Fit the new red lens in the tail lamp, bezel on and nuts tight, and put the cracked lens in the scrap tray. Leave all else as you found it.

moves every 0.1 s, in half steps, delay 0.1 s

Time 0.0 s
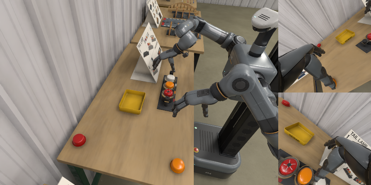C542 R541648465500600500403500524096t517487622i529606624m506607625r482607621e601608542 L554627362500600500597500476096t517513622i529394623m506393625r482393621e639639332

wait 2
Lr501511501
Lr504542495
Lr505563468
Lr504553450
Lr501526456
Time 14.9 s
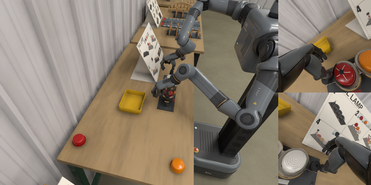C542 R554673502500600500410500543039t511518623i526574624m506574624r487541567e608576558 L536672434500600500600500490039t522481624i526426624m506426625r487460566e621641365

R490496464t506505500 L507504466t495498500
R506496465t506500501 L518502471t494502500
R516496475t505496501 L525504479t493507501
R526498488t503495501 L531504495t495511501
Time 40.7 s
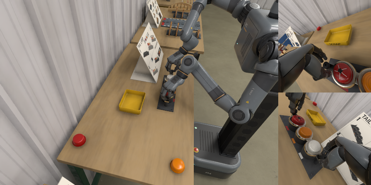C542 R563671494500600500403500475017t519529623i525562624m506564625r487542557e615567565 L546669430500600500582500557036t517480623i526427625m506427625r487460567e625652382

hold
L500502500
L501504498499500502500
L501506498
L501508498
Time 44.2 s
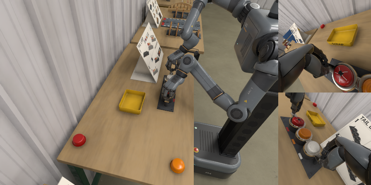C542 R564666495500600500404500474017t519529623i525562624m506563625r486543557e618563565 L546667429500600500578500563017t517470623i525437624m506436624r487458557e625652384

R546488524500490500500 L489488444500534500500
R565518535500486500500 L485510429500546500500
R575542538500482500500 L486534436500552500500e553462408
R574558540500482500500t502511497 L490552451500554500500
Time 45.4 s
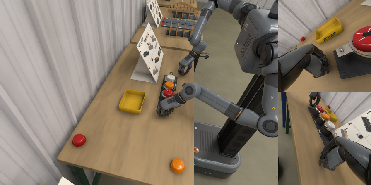C542 R589687509500600500411500454018t520528623i525562624m506563625r486543557e637578580 L542687411500600500600500502018t517471623i525436624m506436625r486457557e640641358

Rt501499500i500502500 Lt500501500i500499500r500501501
Rt500499500i500502500m500502500 Lt500501500i500498500m500498500
Rt500498500i500503500m500503500 Lt500502500i500497500m500497500
Rt499494500i501506500m500508500r500499501 Lt500506500i501494500m500494500r500500501
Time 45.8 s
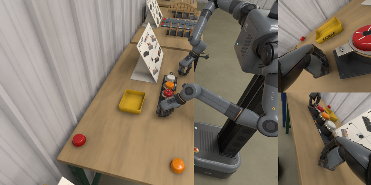C542 R589687509500600500411500454022t521526624i525564624m506565625r486543557e637578580 L542687411500600500600500502022t517473624i525434625m506434625r487458557e640641358

Rt498493500i501508500m500508500r500499505 Lt500508500i501493500m500493500r500501505
Rt497496500r500497507 Lt500508500m500495500r500501505
R500490500r500498507 L500490500t500504500r500501506
R500476500t498500500r500499505 L500476500t501500500r500500505
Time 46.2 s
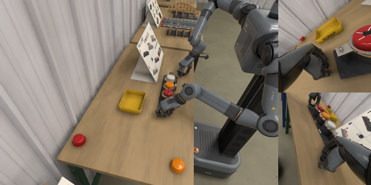C542 R589686509500600500411500454035t518521624i526572624m506573625r487540563e637577580 L542686411500600500600500502037t516481624i526427625m506427625r487459563e640641358

R500458496r500500503 L500460500t500499500r500500504
R501442489500502500500t499499500i500502500m500501500r500500502 L501448498t500501500i500498500m500498500
R492434470500506500500t500493500i501507501m500507500 L500442500t500507500i501493500m500493500
R482434445500508500500t500488500i501513501m500512500 L500442500t500512500i501487500m500487500
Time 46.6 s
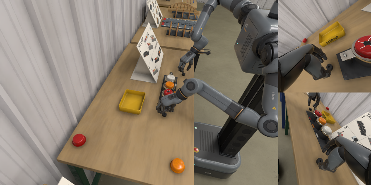C542 R588674505500600500410500456039t517519624i526575624m506575625r487540566e639570580 L542675411499600500600501502040t517482624i526425625m506425625r487459566e639639357

R471446426501512498500t500483500i502516500m500516500 L500454500t500516500i501484500m500484500e486488491
R462462416501512498500t500482500i502517500m500518500 L498470499501500498500
R453476413500512500500t500481500i502517500m500518500 L498486499
R447484415499514502500t500486499i501510501m500514500
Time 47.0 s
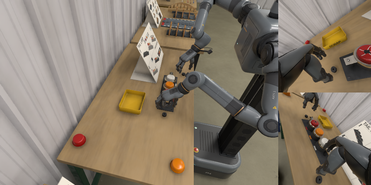C542 R580665488501600500407501464082t517498624i528596625m506596625r487540567e623571572 L542668411500600500600500502071t517497624i528410625m506409625r487459566e637638356

R444492418499514502500i501507499
R437498422500514500500e424520426
R432504428500512500500
R430508434499512502500
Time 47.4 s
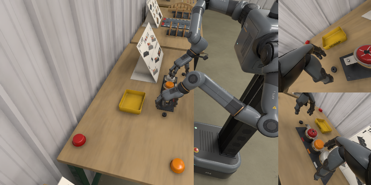C542 R566665471501600500403501474096t517490623i529603624m506604625r487540567e606576556 L542668411500600500600500502072t517498624i528409625m506409625r487459566e636638356

R436516448499510502500
R447520462499506502500
R467522480
R487522494
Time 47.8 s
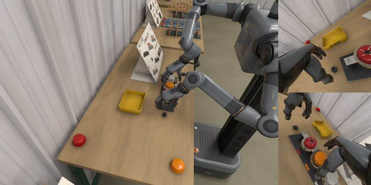C542 R555669461501600500402501480096t517490623i529603624m506604625r487540567e599582545 L542668410500600500600500502072t517498624i528409625m506409625r487459566e636638356

R497514501
hold
hold
R499510502500502500500
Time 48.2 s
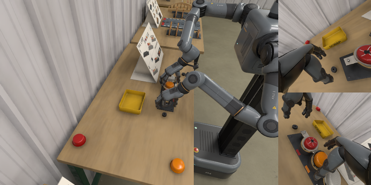C542 R555671461500600500402500479096t517490623i529603624m506604625r487540567e599583545 L542668411500600500600500502072t517498624i528409625m506409625r487459566e636638356

R497520501t500505501i500496501m500498500
R497526501t500511501i499491501m500492500
R497526501t500514500i499488500m500489499
R500522500t500511500i499490500m500489500
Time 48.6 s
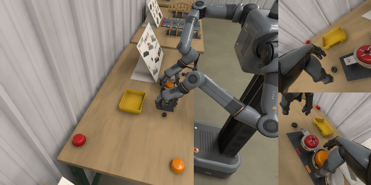C542 R554676461500600500402500480079t517500624i528594626m506597625r487540567e599586544 L542668411500600500600500502072t517498624i528409625m506409625r487459566e636638356

R502514501t500503500i499491499m500488500
R500508500t500504500i500501500m500499500
Rt501513501i500498501m500498500r500500498
R502502501t501523500i500495501m500496500r500500497
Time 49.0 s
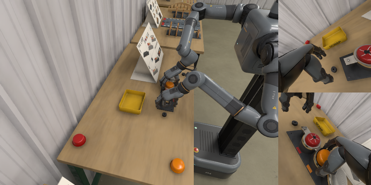C542 R554678461500600500402500480073t517502624i528592625m506591625r487540566e599587543 L542668411500600500600500502072t517498624i528409625m506409625r487459566e636638356

Rt501523500i499491501m500492500
Rt502522499i499489500m500490499r500500497
Rt502521499m500489499r500500497
hold
Rm500490499r500500497
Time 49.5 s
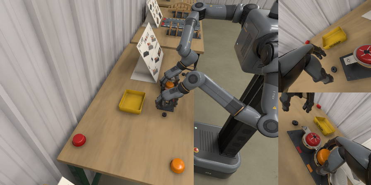C542 R554678462500600500402500480070t516505624i528591625m506591625r487540562e599587543 L542668411500600500600500502072t517498624i528409625m506409625r487459566e636638356

R500490500
R500478500
R498466499r500501498
R500462500
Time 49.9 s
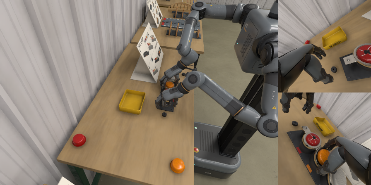C542 R554676462500600500402500480070t516505624i528591625m506591624r487540559e599586544 L542668411500600500600500502072t517498624i528409625m506409625r487459566e636638356

R500466500
R500476500r500501498
R500486500
hold
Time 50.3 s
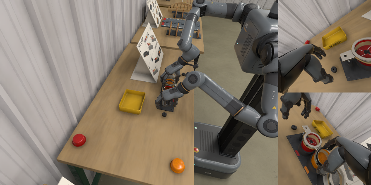C542 R554669462500600500402500480070t517505624i528591625m506591624r487542557e599582545 L542668411500600500600500502072t517498624i528409625m506409625r487459566e636638356

hold
hold
R503486504
R505470509
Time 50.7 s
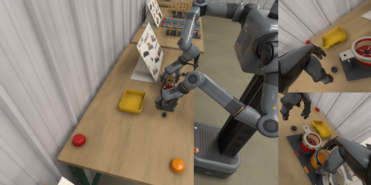C542 R554668462500600500402500480070t517505624i528591625m506591624r487542556e600581545 L542668411500600500600500502072t517498624i528409625m506409625r487459566e636638356

R511448523
R520430538 L503498504
R524418551 L504494515500502500500
R526416557 L507490532500506500500
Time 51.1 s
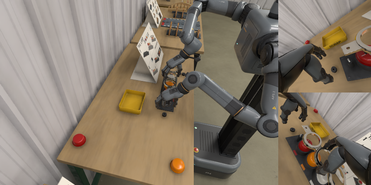C542 R556658466500600500402500480070t517505624i528591625m506591624r487542556e603574551 L542668411500600500600500502072t517498624i528409625m506409625r487459566e636638356

R527418559 L514484560500514500500
R529418560 L519480582500522500500
R529420560 L521480596499528502500
R528420562 L524484600500530500500
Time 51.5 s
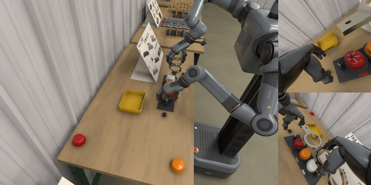C542 R563638481500600500402500480070t517505624i528591625m506591624r487542556e620561567 L545665426500600500599500489072t517498624i528409625m506409625r487459566e629640360

R530422563 L522494590500526500500
R530422563 L518508570500518500500
R529424565 L510518540503510499500
R530426563 L502520514503506499500
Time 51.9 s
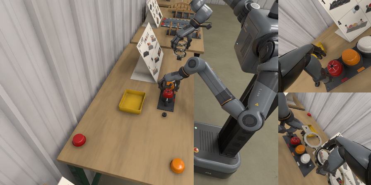C542 R569621495500600500402500480070t517505624i528591625m506591624r487542556e641555577 L550665443500600499596500472072t517498624i528409625m506409625r487459567e623643366

R527438555 L502512501
R522454546 L501504498
R515474534
R508492521
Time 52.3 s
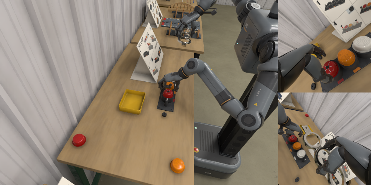C542 R575610505500600500402500480070t517505624i528591625m506591624r487542556e655554580 L550667444500600500596500471072t517498624i528409625m506409625r487459567e624643365

R502500510
hold
hold
hold
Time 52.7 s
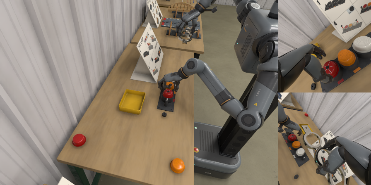C542 R576609508500600500402500480070t517505624i528591625m506591624r487542556e658555580 L550667444500600500596500471072t517498624i528409625m506409625r487459567e624643365

L503510499e501496494
L502520496t500497500i500503500m500503500
L502526496t500491500i499508500m500508500
L501528498t500488500i499512500m500512500
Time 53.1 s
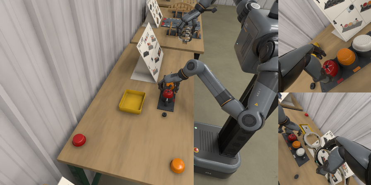C542 R576609508500600500402500480070t517505624i528591625m506591624r487542556e658555580 L550670444500600500596500471070t517497624i527411625m506410625r487459567e625643364

L500522500t500488500i499512500m500512500
L500516500t500489500i499512500m500512500
Lt500491500i500505500m500505500
Lt501499500i500501500m500501500
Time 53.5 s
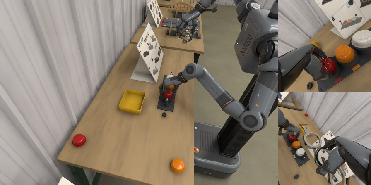C542 R576609508500600500402500480070t517505624i528591625m506591624r487542556e658555580 L550674444500600500596501471046t516486624i526423625m506423625r487459567e626643364

R500500500 Lt501493499i500503499m500503498r500500498
Lt502487498i500507499m500506498r500500497
Lt501485498m500507498
Lt501484498i499509499m500509499r500500497
L502500501r500500497
